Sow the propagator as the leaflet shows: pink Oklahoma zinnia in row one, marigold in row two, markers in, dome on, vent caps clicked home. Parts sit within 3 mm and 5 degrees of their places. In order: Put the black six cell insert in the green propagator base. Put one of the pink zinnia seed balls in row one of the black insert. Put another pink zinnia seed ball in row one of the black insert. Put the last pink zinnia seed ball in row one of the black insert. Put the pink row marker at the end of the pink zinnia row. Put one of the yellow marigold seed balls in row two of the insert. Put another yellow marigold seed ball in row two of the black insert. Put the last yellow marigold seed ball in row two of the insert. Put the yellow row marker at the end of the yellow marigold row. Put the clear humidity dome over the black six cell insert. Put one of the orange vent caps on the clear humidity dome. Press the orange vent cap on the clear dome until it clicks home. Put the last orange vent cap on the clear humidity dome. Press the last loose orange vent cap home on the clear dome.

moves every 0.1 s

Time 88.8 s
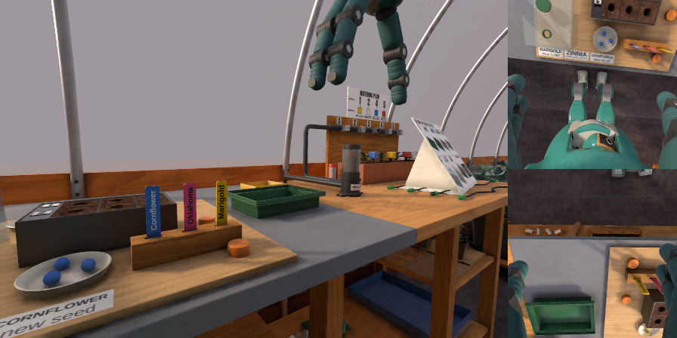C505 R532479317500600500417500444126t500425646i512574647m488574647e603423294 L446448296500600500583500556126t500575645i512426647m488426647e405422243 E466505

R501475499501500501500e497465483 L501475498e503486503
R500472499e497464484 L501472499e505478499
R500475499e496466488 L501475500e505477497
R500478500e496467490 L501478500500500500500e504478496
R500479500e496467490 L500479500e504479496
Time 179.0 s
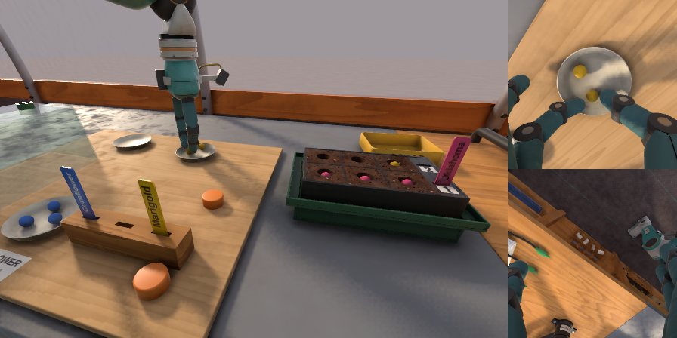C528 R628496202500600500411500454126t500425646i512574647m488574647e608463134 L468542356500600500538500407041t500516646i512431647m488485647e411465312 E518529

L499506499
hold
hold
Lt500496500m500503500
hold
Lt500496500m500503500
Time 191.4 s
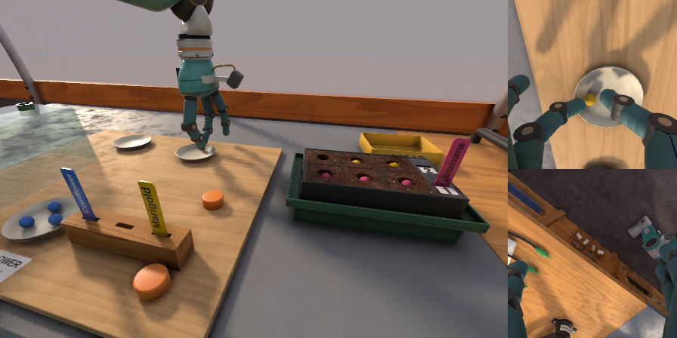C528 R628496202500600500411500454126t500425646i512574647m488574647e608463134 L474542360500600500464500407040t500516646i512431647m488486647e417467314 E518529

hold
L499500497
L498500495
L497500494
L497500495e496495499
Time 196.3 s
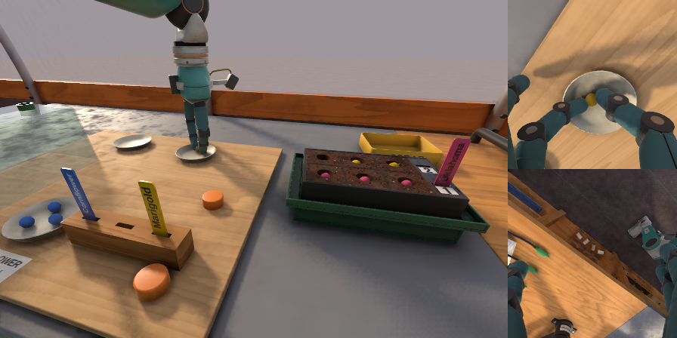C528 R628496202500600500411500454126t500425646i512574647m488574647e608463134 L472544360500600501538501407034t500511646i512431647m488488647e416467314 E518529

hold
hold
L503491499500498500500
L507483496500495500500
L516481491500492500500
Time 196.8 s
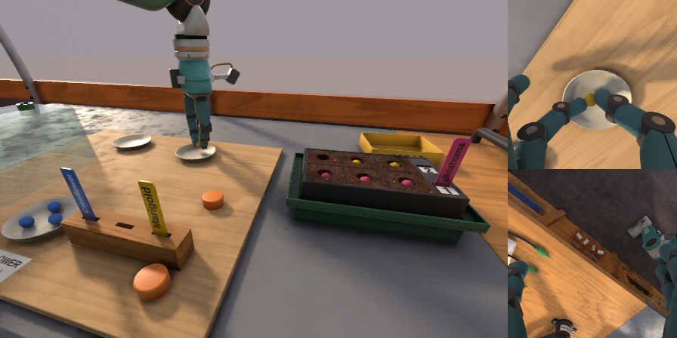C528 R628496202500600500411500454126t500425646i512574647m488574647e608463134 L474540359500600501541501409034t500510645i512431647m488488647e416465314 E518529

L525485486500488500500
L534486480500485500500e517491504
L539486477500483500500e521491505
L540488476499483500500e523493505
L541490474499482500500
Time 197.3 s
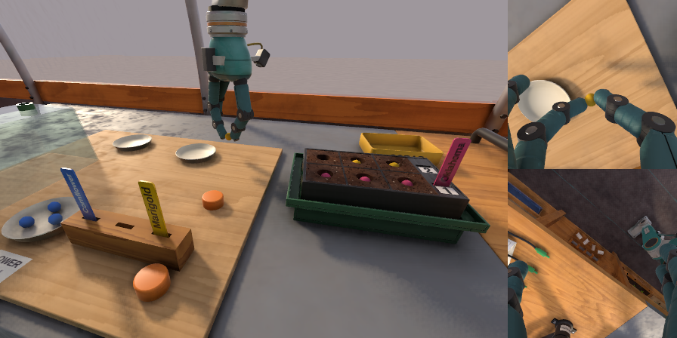C528 R628496202500600500411500454126t500425646i512574647m488574647e608463134 L491533348499600500564501423034t500510645i512431647m488488647e425461316 E518529

L542488476500481499500
L543488477500481499500
L542490478500482500500
L541491479500483500500
L538495480500484500500
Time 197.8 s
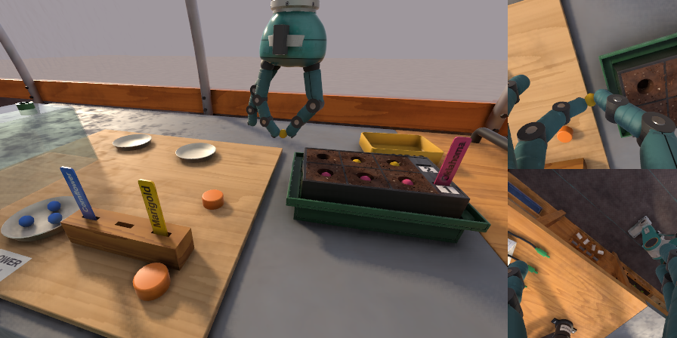C528 R628496202500600500411500454126t500425646i512574647m488574647e608463134 L514527336500600500586500449034t500510645i512431647m488488647e442459318 E518529

L534499482500486500500
L525505486500489499500
L517509492500492499500
L507511496
L502510499500499500500
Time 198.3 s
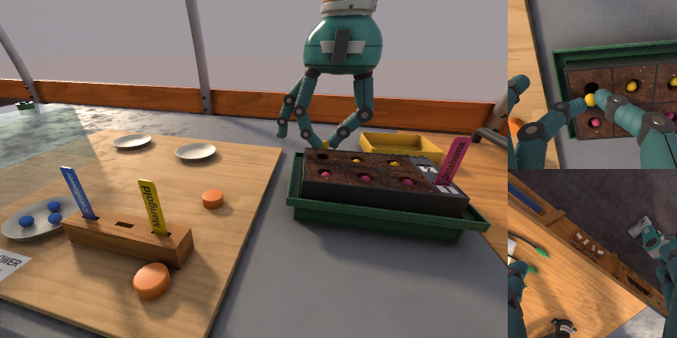C528 R628496202500600500411500454126t500425646i512574647m488574647e608463134 L526530329500600500594500465034t500510645i512431647m488488647e453461317 E518529

L500506500
hold
hold
hold
L500503501
L500504502
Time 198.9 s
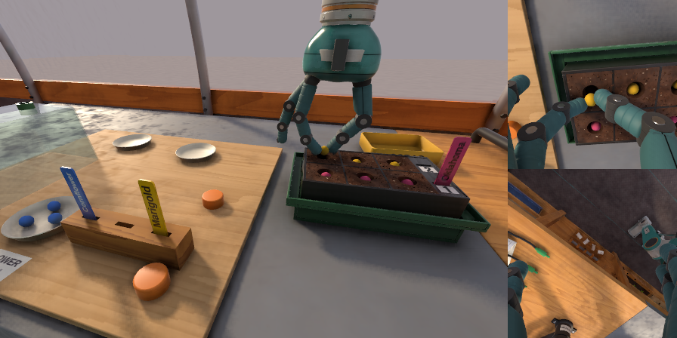C528 R628496202500600500411500454126t500425646i512574647m488574647e608463134 L526531329500600500594500465034t500510645i512431647m488488647e453462317 E518529

L500503501
hold
hold
Lt500502499m500497500
hold
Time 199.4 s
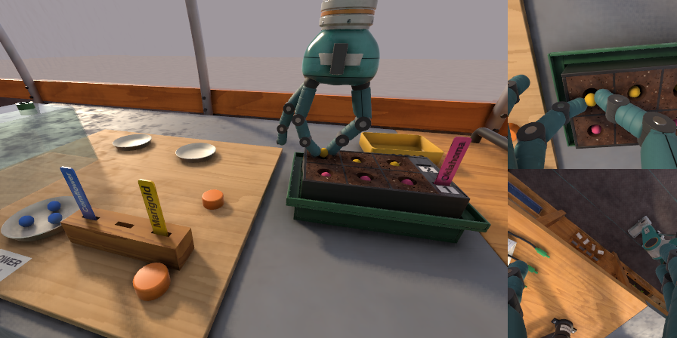C528 R628496202500600500411500454126t500425646i512574647m488574647e608463134 L526532330500600500594500465035t500511645i512431647m488487647e453463317 E518529

Lt500502499
Lt500503500m500498500
Lt500503501m500499500
hold
Lm500501501
Lm500502500
hold
Lm500502500
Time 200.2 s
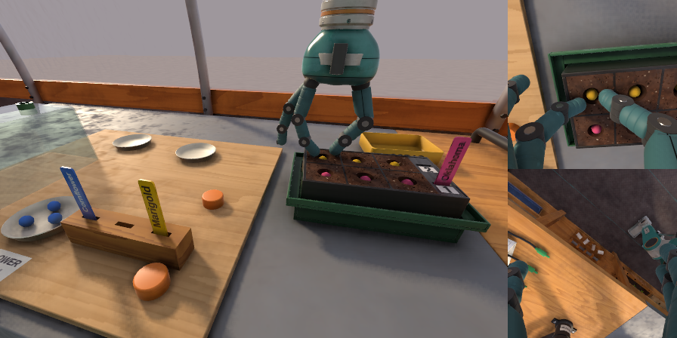C528 R628496202500600500411500454126t500425646i512574647m488574647e608463134 L526532330500600500594500465039t500515645i512431647m488487647e453463317 E518529

hold
hold
L498493498500498500500m500500501
L495485495500495500500m500499500
L486483490500492500500
L476485484500489500500m500498499
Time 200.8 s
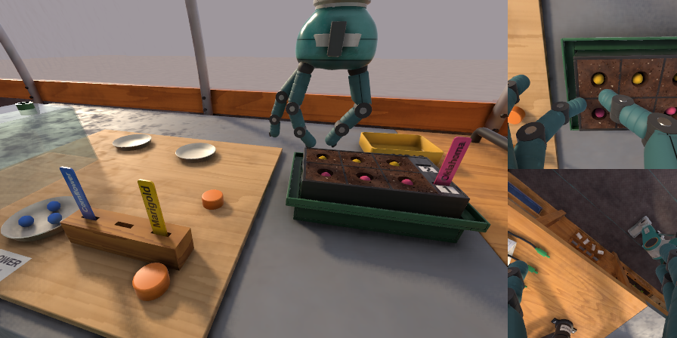C528 R628496202500600500411500454126t500425646i512574647m488574647e608463134 L521527327500600500596500474039t500515645i512431647m488487648e449460317 E518529

L469487479500487500500
L464488476499485500500e463485499
L460490473499484500500
L458490472500483500500
L458492471499482501500
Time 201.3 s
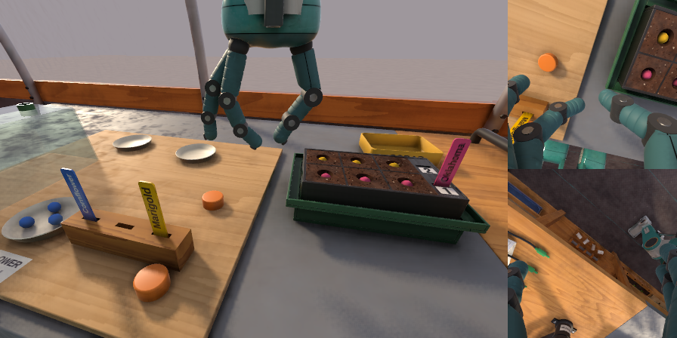C528 R628496202500600500411500454126t500425646i512574647m488574647e608463134 L501521313501600501600499503040t500515645i512431647m488485647e429453316 E518529

L459491472499482501500
L461492472499483500500
L463492472499484500500
L467494476499486501500
L471497480499487501500
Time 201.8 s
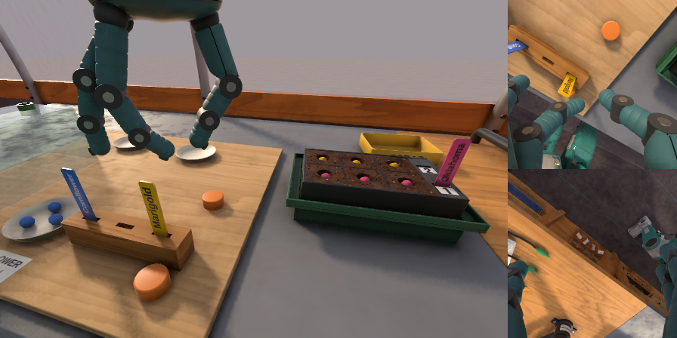C528 R628496202500600500411500454126t500425646i512574647m488574647e608463134 L481517298500600500595500532040t500515645i512431647m488485647e409448310 E518529

L477503485499489501500
L482507490500492500500e485497491
L490509495500496500500
L497509498
L500507499
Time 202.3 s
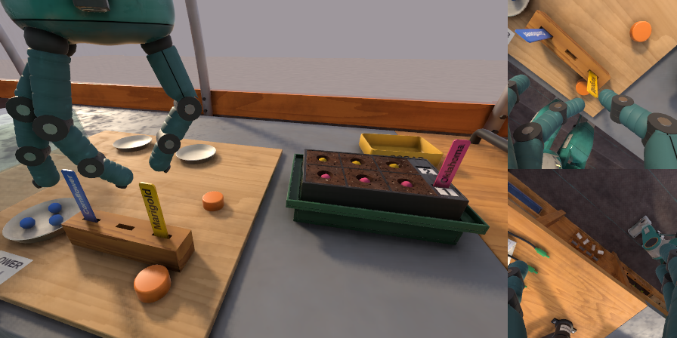C528 R628496202500600500411500454126t500425646i512574647m488574647e608463134 L475521294500600500591500542040t500515645i512431647m488485647e402448306 E518529

hold
hold
L498503500
L497507500500499500500
L497514500
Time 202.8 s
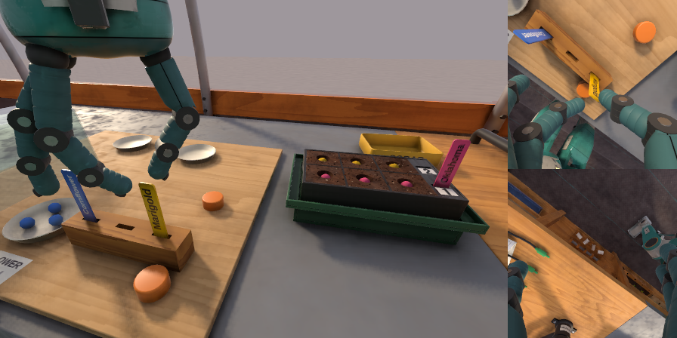C528 R628496202500600500411500454126t500425646i512574647m488574647e608463134 L474524294500600500591500542040t500515645i512431647m488485647e402450306 E518529

L499518500500500500500
L500516500
L500511500
L500506499
hold
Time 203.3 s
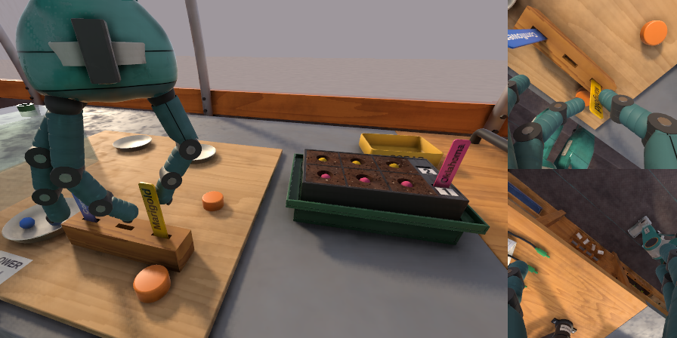C528 R628496202500600500411500454126t500425646i512574647m488574647e608463134 L474530294500600500591500542040t500515645i512431647m488485647e402454307 E518529

L500500500
hold
Lt500495500m500505499
Lm500508497
Lt500494500m500508497
Lt500496500m500508497
Lm500508497
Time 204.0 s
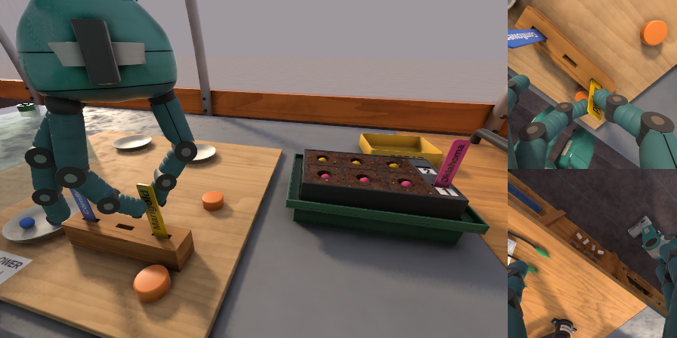C528 R628496202500600500411500454126t500425646i512574647m488574647e608463134 L474530294500600500591500542031t500510645i512431647m488492644e402454307 E518529

Lm500507496
Lt500498499m500507496
Lt500496498m500507496
Lm500507496
Lt500495498m500507496
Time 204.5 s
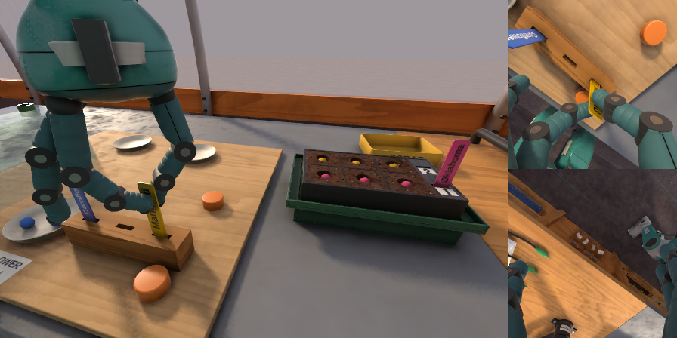C528 R628496202500600500411500454126t500425646i512574647m488574647e608463134 L474530294500600500591500542026t500508645i512431647m488498642e402454307 E518529

hold
hold
L500490500
L500480501
L504476502
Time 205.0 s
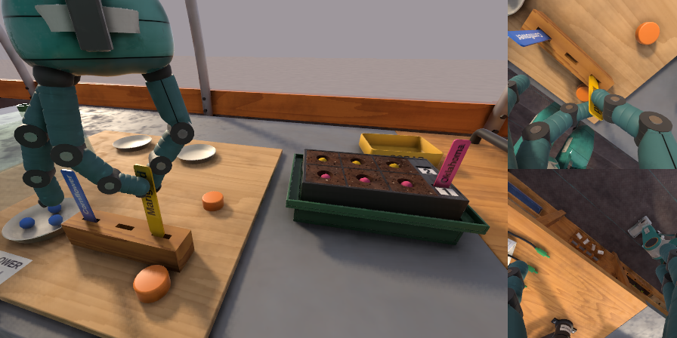C528 R628496202500600500411500454126t500425646i512574647m488574647e608463134 L474524294500600500591500542026t500508645i512431647m488499641e402451307 E518529

L510476504
L523481508500500500500
L535487511e535493514
L544491514501500499500
L548492516
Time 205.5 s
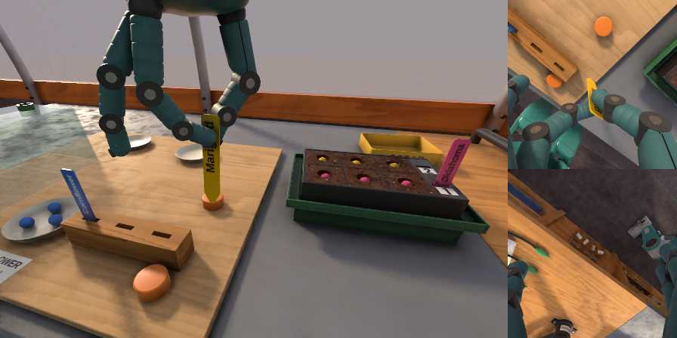C528 R628496202500600500411500454126t500425646i512574647m488574647e608463134 L488516299501600501591499542025t500507645i512431647m488499641e415447312 E518529

L547493516501499499500
L547493516501499498500
L549494515
L550496514501500499500
L550496515501500499500
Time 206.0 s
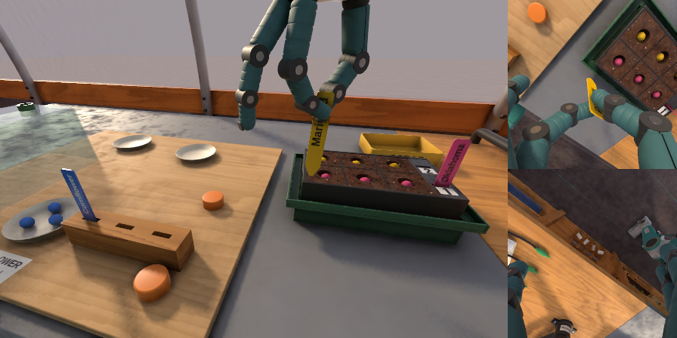C528 R628496202500600500411500454126t500425646i512574647m488574647e608463134 L517513308502600502590497543025t500507645i512431647m488499641e439449316 E518529

L549494517502499498500
L550496518
L549499517502500498500
L546500516
L541500514
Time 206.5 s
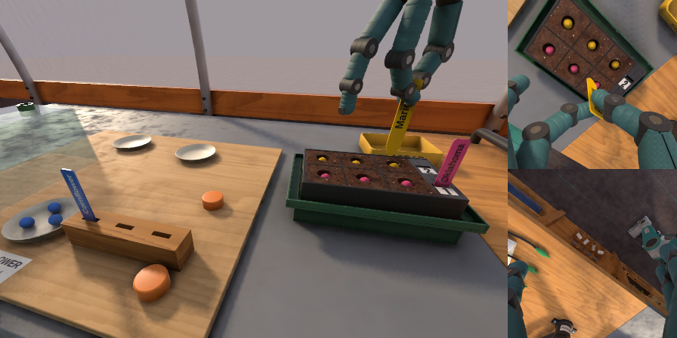C528 R628496202500600500411500454126t500425646i512574647m488574647e608463134 L543511317504600503590495543025t500507645i512431647m488499641e463451313 E518529

L536502512501499499500
L531504511501499498500
L524507509
L517509507501500499500
L509509504
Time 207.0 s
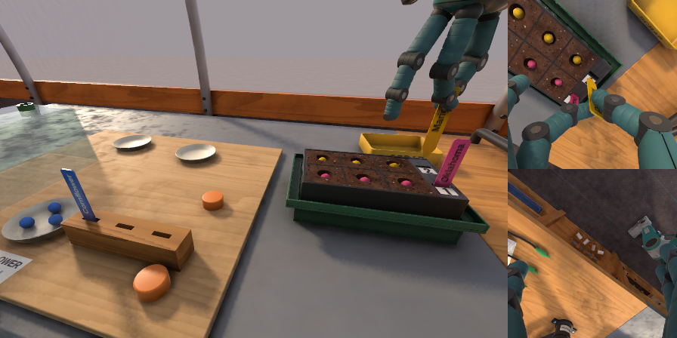C528 R628496202500600500411500454126t500425646i512574647m488574647e608463134 L556515322505600504590493544025t500507645i512431647m488499641e479454307 E518529

L503507502
L500504500
hold
hold
hold
L501502500500502499500
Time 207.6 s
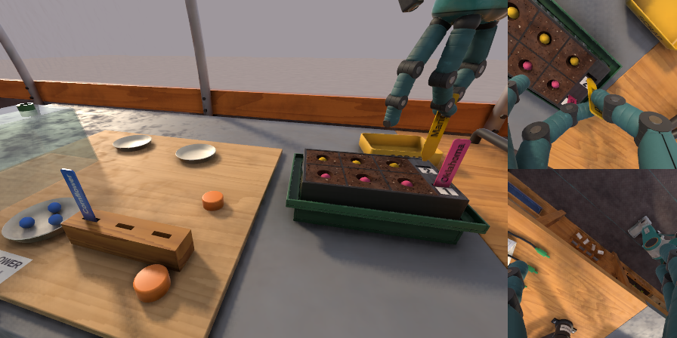C528 R628496202500600500411500454126t500425646i512574647m488574647e608463134 L557516322506600505590493544025t500507645i512431647m488499641e480455306 E518529

L502504501500503499500
L502509501500502499500
L501515500
L501518500
L501517500
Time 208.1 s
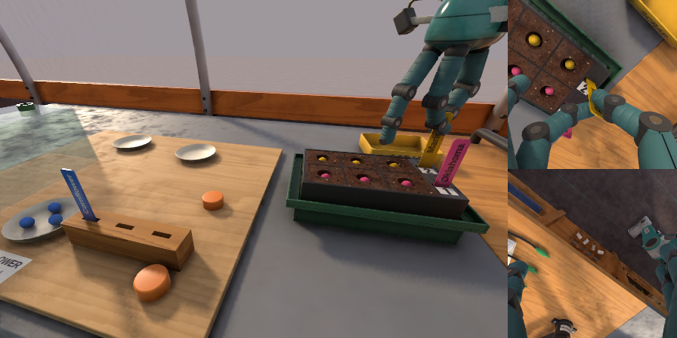C528 R628496202500600500411500454126t500425646i512574647m488574647e608463134 L558523322507600504591492541025t500507645i512431647m488499641e480459307 E518529

L500513501
L499508501
L500503501
hold
hold
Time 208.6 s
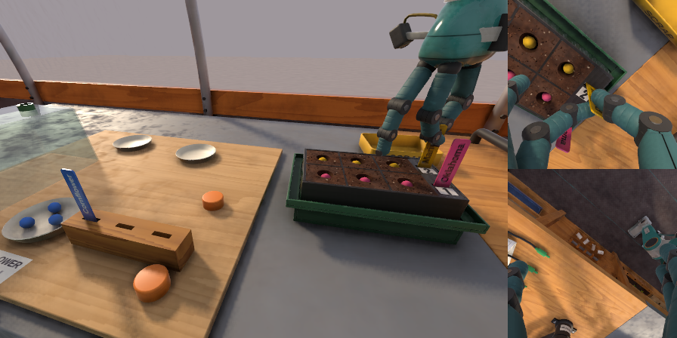C528 R628496202500600500411500454126t500425646i512574647m488574647e608463134 L557526323507600504591492541025t500507645i512431647m488499641e480461307 E518529

Lt500505500m500493503
Lt500504499
Lt500504499m500492503
Lt500506500m500493503
Lt500505501m500493502
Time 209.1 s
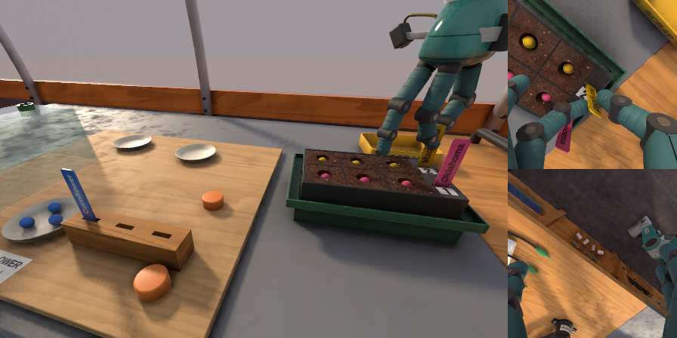C528 R628496202500600500411500454126t500425646i512574647m488574647e608463134 L557526323507600504591492541036t500514644i512431647m488490645e480461307 E518529

hold
Lt500501501m500497501
hold
hold
L500491500t500518500i500535500m500481500
L499480500
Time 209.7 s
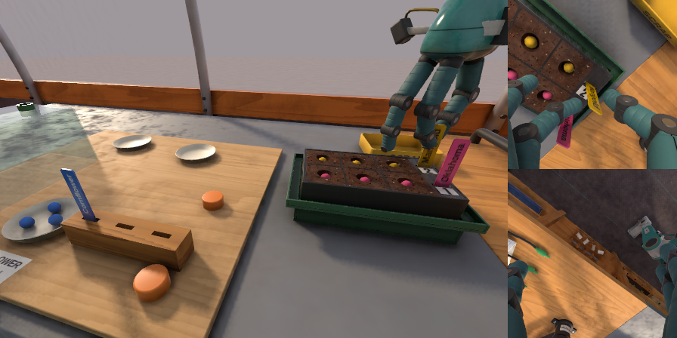C528 R628496202500600500411500454126t500425646i512574647m488574647e608463134 L557523323507600505591492541044t500524646i512449648m488478647e480460307 E518529

L496470500500501500500i500529499
L490469500500503501500
L475473501500505501500
L459483503499505501500
L449489504499506501500e449487517
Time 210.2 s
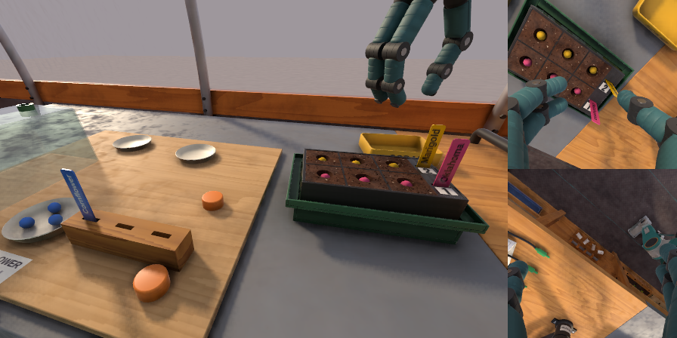C528 R628496202500600500411500454126t500425646i512574647m488574647e608463134 L547511323506600504593492536049t500534645i512467647m488467646e469452311 E518529

L447493503499507501500
L446495502499507501500
L446496502499507501500
L444496503499507501500
L444496503499507501500
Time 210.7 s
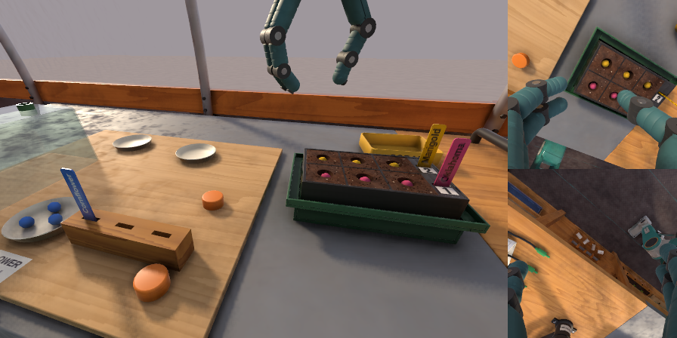C528 R628496202500600500411500454126t500425646i512574647m488574647e608463134 L514507325506600503597493522049t500534645i512467647m488467646e439448316 E518529

L443497503499507502500
L444497503499507502500
L445498503499507501500
L445499503500507501500
L445499503500507501500e453495480
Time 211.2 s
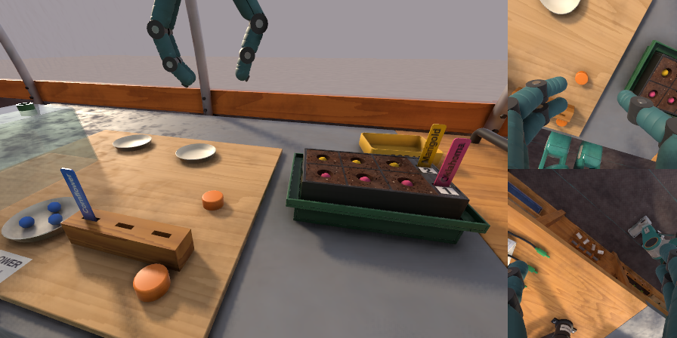C528 R628496202500600500411500454126t500425646i512574647m488574647e608463134 L487506326505600502599495510049t500534645i512467647m488467646e411447310 E518529

L446498502499507501500e456494477
L445497501499507502500e457496474
L442497501500507502500e456495469
L442498502500507501500e460494466
L442499502499507501500
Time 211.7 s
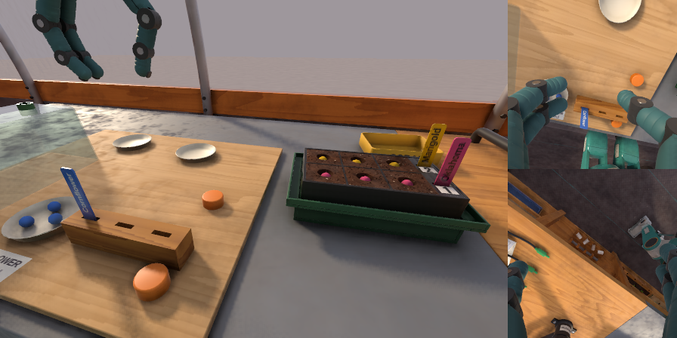C528 R628496202500600500411500454126t500425646i512574647m488574647e608463134 L453505327503600501600497496049t500534645i512467647m488467646e387444295 E518529

L444499503500507501500
L444500504500507501500
L445500503500507502500
L445500502500507502500
L447501503500506501500
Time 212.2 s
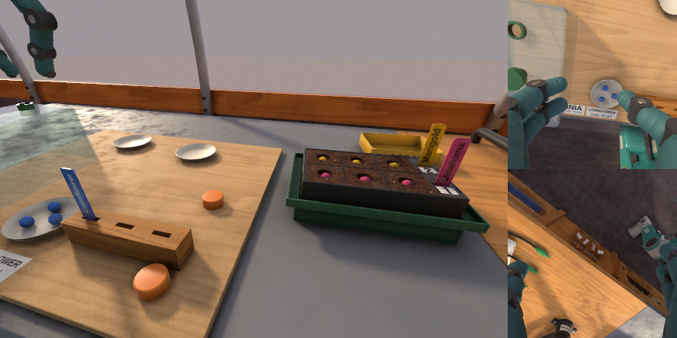C528 R628496202500600500411500454126t500425646i512574647m488574647e608463134 L423505329502600500599499483049t500534645i512467647m488467646e372442276 E518529

L449502504500506501500
L456502504500506501500
L465503504500505501500
L473506502500504501500
L482509500
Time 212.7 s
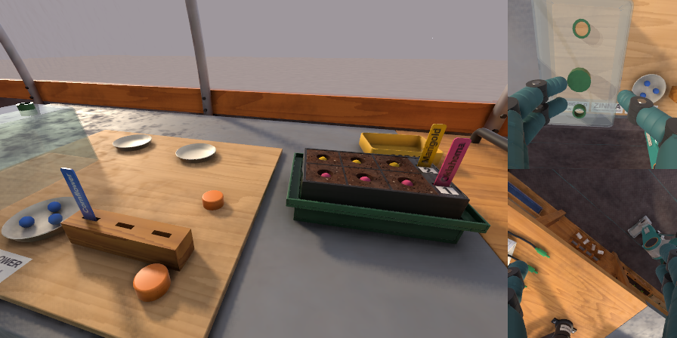C528 R628496202500600500411500454126t500425646i512574647m488574647e608463134 L403507330501600500597499474049t500534645i512467647m488467646e368440265 E518529

L491510500500501501500
L497509500
L500506500
hold
hold
hold
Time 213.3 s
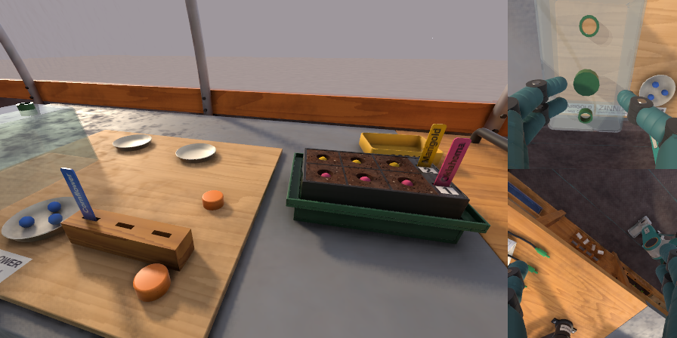C528 R628496202500600500411500454126t500425646i512574647m488574647e608463134 L402510330500600500596500474049t500534645i512467647m488467646e368440265 E518529

L499503502
L497506504
L497510503
L499512501
L501512501
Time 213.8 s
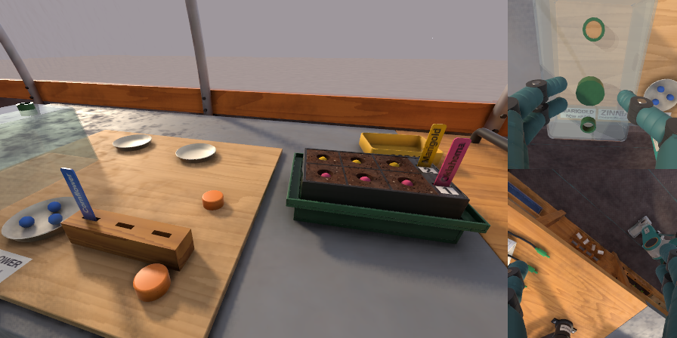C528 R628496202500600500411500454126t500425646i512574647m488574647e608463134 L401515331500600500597500474049t500534645i512467647m488467646e368440266 E518529

L501509501
L500506501
hold
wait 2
Lt500492500i500509499m500508500
Lt500488500i500513499m500512500
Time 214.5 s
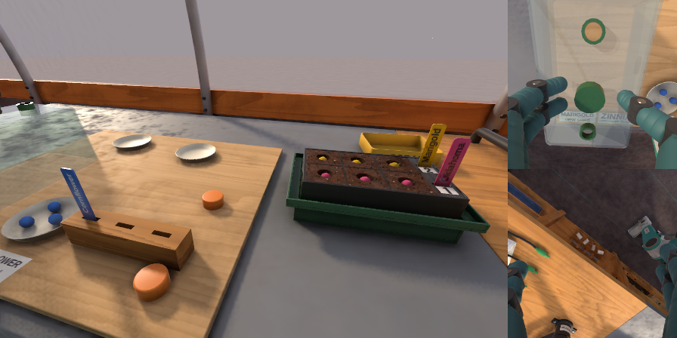C528 R628496202500600500411500454126t500425646i512574647m488574647e608463134 L401517332500600500596500474046t500532645i512469647m488468646e368441267 E518529

Lt500488500i500512500m500512500
Lt500488500i500512500m500511500
Lt500488500i500511500m500511500
Lt500497499i500502499m500502499
Lt500490495i500508496m500507497
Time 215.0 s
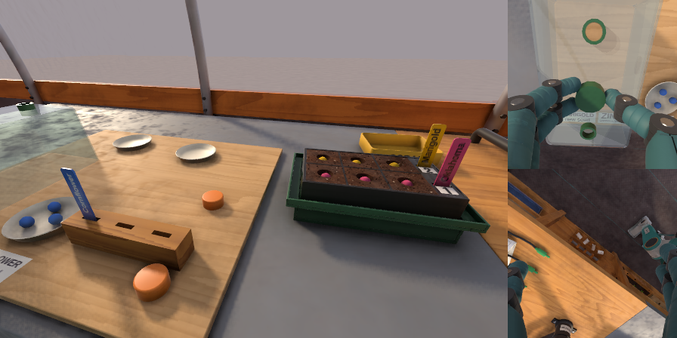C528 R628496202500600500411500454126t500425646i512574647m488574647e608463134 L401517332500600500596500474022t500520647i512480648m488480647e368441267 E518529

Lt500482491i500514493m500513494
Lt500480490i500516493m500515494
Lt500479491i500517494m500516494
Lt500480491
hold
L501494500500501500500
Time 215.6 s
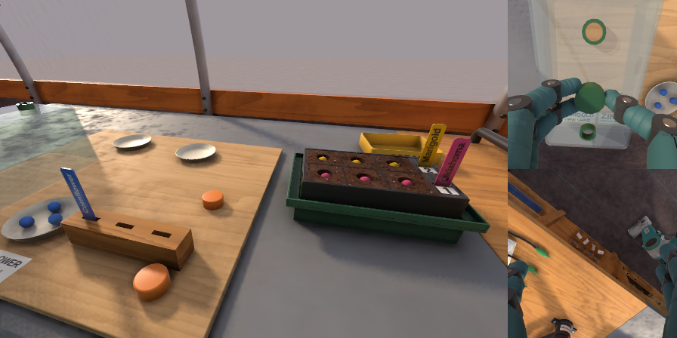C528 R628496202500600500411500454126t500425646i512574647m488574647e608463134 L401517332500600500596500474020t500519645i512481646m488481646e368441267 E518529

L502486500500502500500
L509481502501504500500
L520479506500508500500
L532480509500511500500
L541481510500513500500
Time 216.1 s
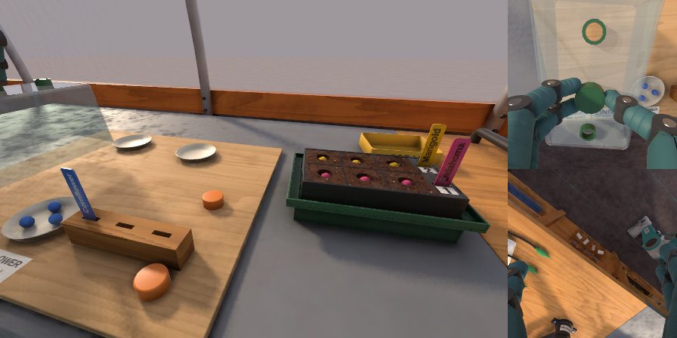C528 R628496202500600500411500454126t500425646i512574647m488574647e608463134 L409508334500600500593500463020t500519645i512481646m488481646e370441271 E518529

L546483509500514500500
L549483508500515500500e519503532
L551484507500516500500e522500532
L553484505500516500500
L553486502499515500500
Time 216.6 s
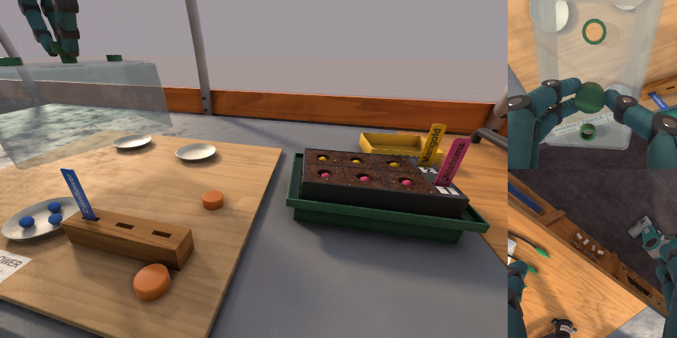C528 R628496202500600500411500454126t500425646i512574647m488574647e608463134 L439498338500600500577501436020t500519645i512481646m488481646e380443288 E518529

L552487499500515499500
L549487496500515499500
L548487494500516500500
L550487495500516500500e535495524
L551488496500516500500
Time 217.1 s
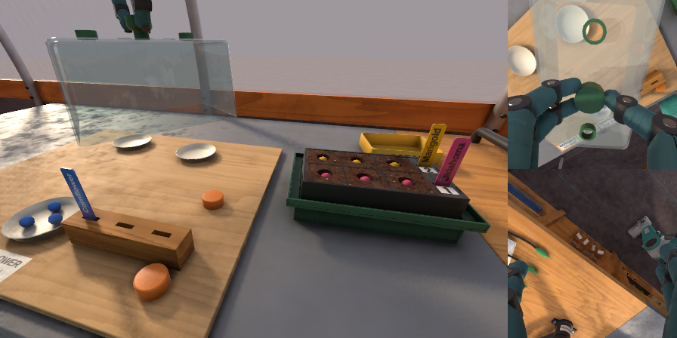C528 R628496202500600500411500454126t500425646i512574647m488574647e608463134 L466491336500600500555500417020t500519645i512481646m488481646e397443302 E518529

L552487495500516500500
L552488495500515500500
L552489495500515500500
L553490495500516499500
L552490493500516499500e546493509
